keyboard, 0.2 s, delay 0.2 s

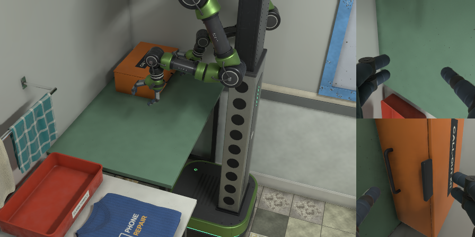R 2 1267 2151, -77 57 28, -54 -82 20, 98, tips 0 -58 145, 12 57 147, -12 57 147. L -156 1208 1755, -53 83 19, 78 56 -28, 70, tips 0 44 146, 12 -43 147, -12 -43 147. Base. Camera 1401, 1 60 80, 100 -1 0

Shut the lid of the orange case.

R> d5 r11 s5 k2 l3 z2
